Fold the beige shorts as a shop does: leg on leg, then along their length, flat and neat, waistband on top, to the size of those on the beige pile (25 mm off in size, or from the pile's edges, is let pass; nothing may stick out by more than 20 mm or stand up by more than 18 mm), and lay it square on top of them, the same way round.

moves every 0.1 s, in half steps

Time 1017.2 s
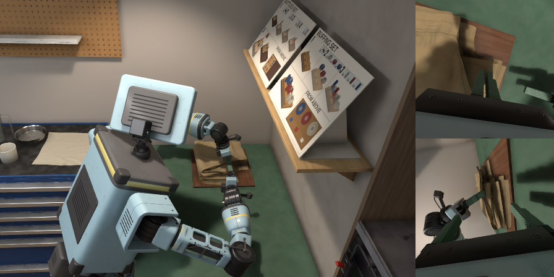C534 R537785587500524597502597476110e537771456 L539793619531595495512490401006e450741647

L491472502
L485476508
L479482516501498501500
L469486525503498503500
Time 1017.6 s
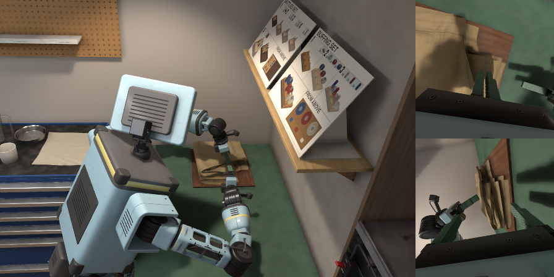C534 R537785587499524597502597476110e537771456 L536788621530595495513491401006e447738649

L459486532504498504500
L453490535505498506500
L452496533505498506500
L449502530507498505500e458490519
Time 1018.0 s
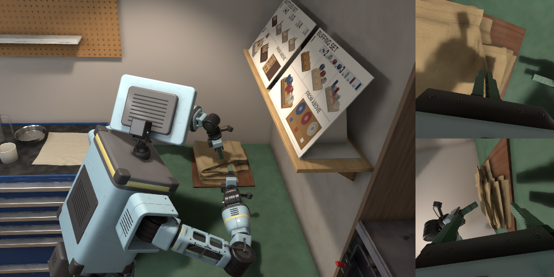C534 R537785587499524597502597476110e537771456 L526786628527596499515495401006e439737653

L448508526507498505500
L452512519506500503500
L460518515504500502500
L474520510
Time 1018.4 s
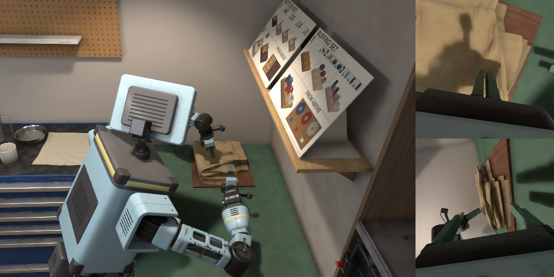C534 R537785587499524597502597476110e537771456 L516788632525597503515499401006e431737657

L488522505501498501500
L494526503
L497530500
L499528501
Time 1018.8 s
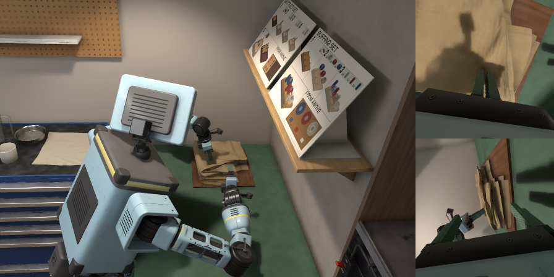C534 R537785587500524597502597476110e537771456 L514794633524597504516500401006e429739657

L500522500
L502514496
L503508492
L503502489
